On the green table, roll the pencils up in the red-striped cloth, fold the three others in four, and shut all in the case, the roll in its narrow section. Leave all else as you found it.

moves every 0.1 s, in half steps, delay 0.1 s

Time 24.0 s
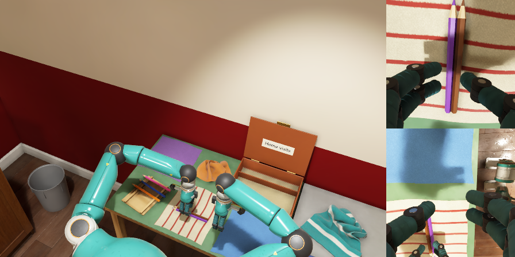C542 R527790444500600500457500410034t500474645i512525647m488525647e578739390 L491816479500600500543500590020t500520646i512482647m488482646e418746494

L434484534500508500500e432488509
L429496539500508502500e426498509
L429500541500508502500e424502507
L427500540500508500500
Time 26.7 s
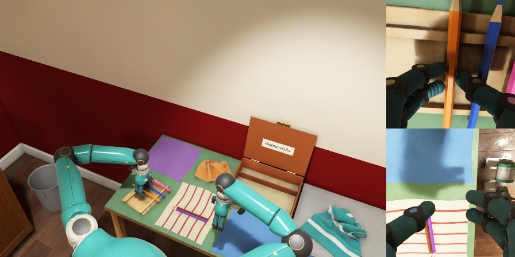C542 R527790445500600500457500410034t500474645i512525647m488525647e578739390 L443824505500600500558500581008t500513646i512488647m488487647e370752492

Lt500497499i500502499m500501500
Lt500494497i500504497m500503498
Lt500491495i500507496m500506497
Li500507497
hold
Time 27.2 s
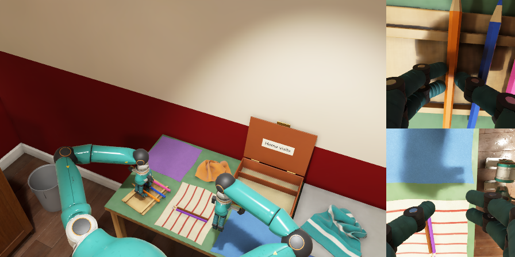C542 R527790445500600500457500410034t500474645i512525647m488525647e578739390 L443824505500600500558500581007t500512645i512488646m488488646e370752492

Li500507498
Lt500492497
Lm500507498
hold
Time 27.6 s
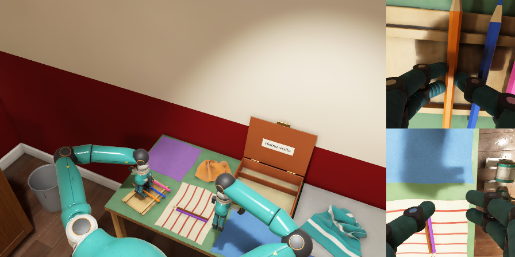C542 R527790445500600500457500410034t500474645i512525647m488525647e578739390 L443824505500600500558500581007t500512645i512488647m488488646e370752492

L500492500
L500476500
L507462496
L517452488500498500500
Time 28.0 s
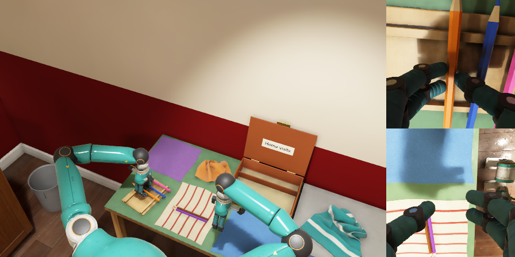C542 R527790445500600500457500410034t500474645i512525647m488525647e578739390 L443821505500600500558500581006t500513645i512489647m488488647e370750492

L534458479500496500500
L551476469500494500500e543482510
L560492463500494500500e554484513
L563496461500494500500
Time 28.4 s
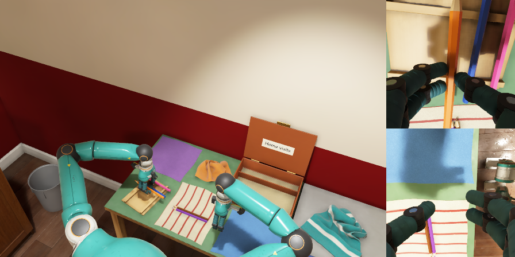C542 R527790445500600500457500410034t500474645i512525647m488525647e578739390 L451814500500600500556500583006t500513645i512489647m488488647e378746493

L563498461498494500500
L565498462498494500500
L565498462500492500500
L563498461500492498500
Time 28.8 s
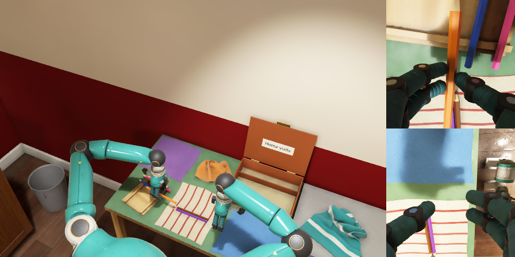C542 R527790445500600500457500410034t500474645i512525647m488525647e578739390 L465813492499600500551501586006t500513645i512489647m488488647e393746496

L563498461500494498500
L563498461500494500500e568492498
L563498461500494500500e569490494
L563498461499494498500e566492491
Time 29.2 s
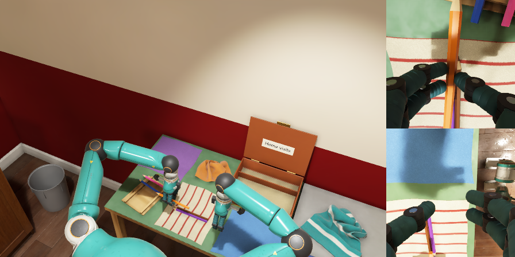C542 R527790445500600500457500410034t500474645i512525647m488525647e578739390 L479813483499600500547500588006t500513645i512489647m488488647e407744496

L561506461499494498500
L558518464500494500500
L545532474500494500500
L524548487
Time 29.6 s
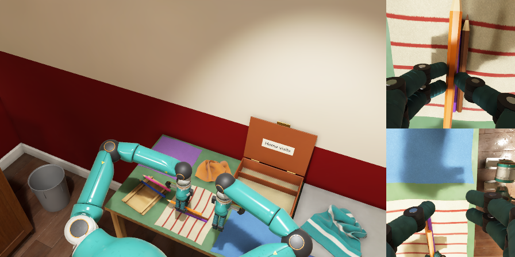C542 R527790444500600500457500410034t500474645i512525647m488525647e578739390 L492815475500600500543500590006t500513645i512489647m488488647e421746494

L505550497
L500538500
L500522500
hold
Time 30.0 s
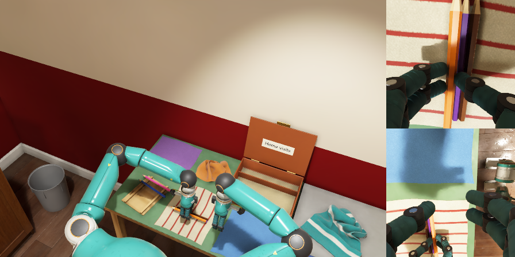C542 R527790445500600500457500410034t500474645i512525647m488525647e578739390 L493825474500600500542500591006t500513645i512489647m488488647e423750494

hold
hold
hold
Lt500496499i500503499m500503499
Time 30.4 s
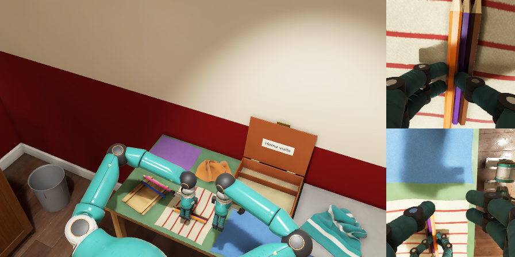C542 R527790445500600500457500410034t500474645i512525647m488525647e578739390 L493825474500600500542500591006t500513645i512489647m488488647e422750494

Lt500500499i500501500m500501500
Lt500501500i500498500m500498500
Lt500502500i500497500m500497500
Lt500503500i500496500m500496500
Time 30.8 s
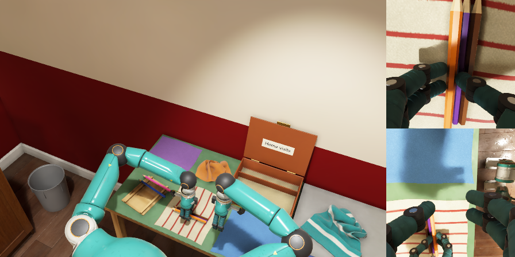C542 R527790445500600500457500410034t500474645i512525647m488525647e578739390 L493825474500600500542500591009t500514645i512488647m488487647e422750494

Lt500505500i500495500m500495500
Lt500504500
hold
hold
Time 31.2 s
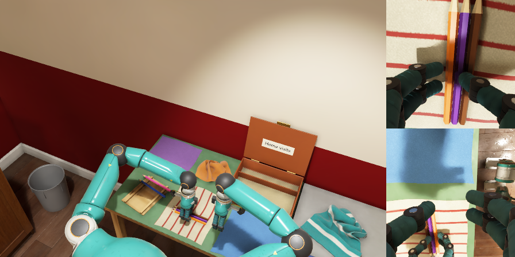C542 R527790445500600500457500410034t500474645i512525647m488525647e578739390 L493825474500600500542500591018t500519646i512483647m488483647e422750494

hold
hold
hold
hold
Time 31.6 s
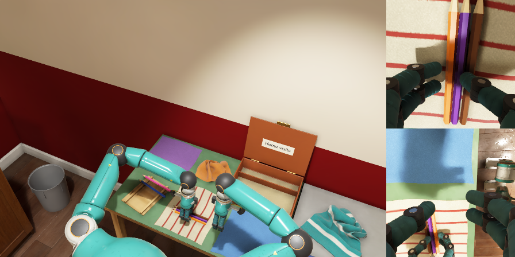C542 R527790445500600500457500410034t500474645i512525647m488525647e578739390 L493825474500600500542500591019t500519646i512482647m488482647e422750494

L500484500
L498466501
L488450509500502500500
L475448521500504500500
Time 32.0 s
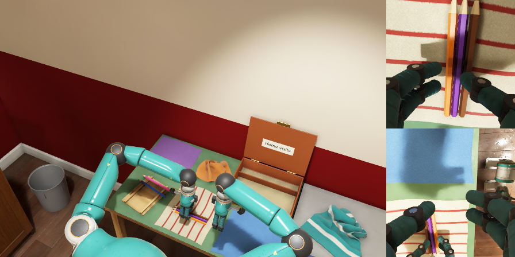C542 R527790444500600500457500410034t500474645i512525647m488525647e578739390 L492818475500600500542500591020t500519646i512482647m488482647e420747494

L459464535500506500500
L446484547500508500500
L439496551500508502500e432498509
L436500553501510502500e433496505
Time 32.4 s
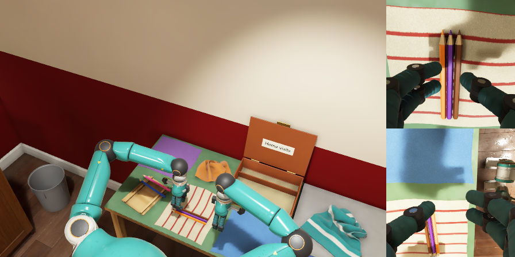C542 R527790445500600500457500410034t500474645i512525647m488525647e578739390 L481814484500600500547500588020t500519646i512482647m488482647e408745496

L438498553502510500500
L439498551500508500500
L439500551500508500500
L438500553500510500500
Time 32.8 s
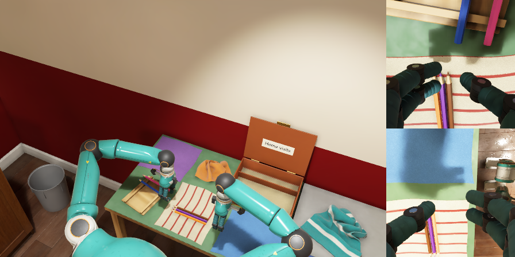C542 R527790445500600500457500410034t500474645i512525647m488525647e578739390 L468813496500600500553500585020t500519646i512482647m488482647e393746496

L438498553500510500500
L439500551501508502500
L441506552501508502500
L446514547500508500500e457504490
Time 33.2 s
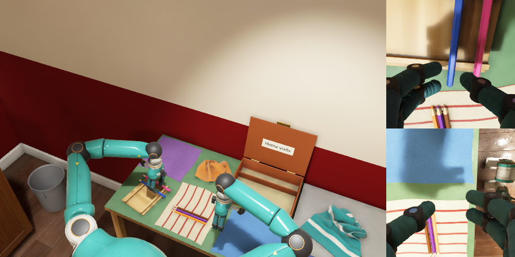C542 R527790444500600500457500410034t500474645i512525647m488525647e578739390 L455814507500600500559500581020t500519646i512482647m488482647e381748495

L462534532500506500500
L482548516
L495548505
L500534500
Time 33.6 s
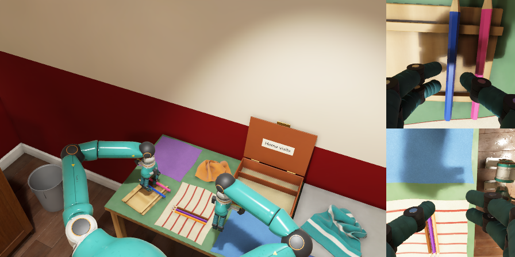C542 R527790445500600500457500410034t500474645i512525647m488525647e578739390 L449822512500600500561500579020t500519646i512482647m488482647e377751494

L500516500
hold
L500500500
hold
Lt500496500i500505500m500505500
Lt500495500i500506500
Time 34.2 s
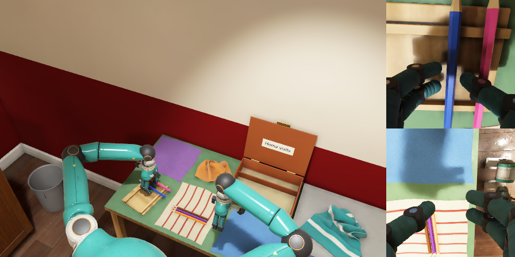C542 R527790445500600500457500410034t500474645i512525647m488525647e578739390 L449824512500600500561500579019t500519646i512482647m488482647e377752495

Lt500495500m500506500
Lt500495500i500506500m500506500
Lt500495500i500506500m500506500
Lt500499500i500501500m500501500
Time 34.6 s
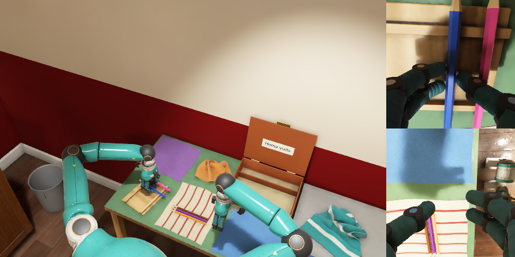C542 R527790445500600500457500410034t500474645i512525647m488525647e578739390 L449824512500600500561500579008t500514646i512488647m488488647e377752495

Lt500496498i500503498m500503498
Lt500493496i500505497m500505497
Lt500490496i500507497m500507497
Lt500491496
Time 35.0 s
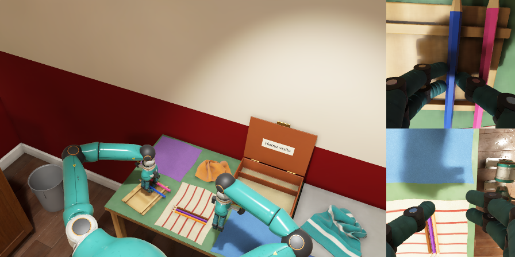C542 R527790445500600500457500410034t500474645i512525647m488525647e578739390 L449824512500600500561500579007t500513645i512489647m488489647e377752495

hold
hold
L500486500
L500470498
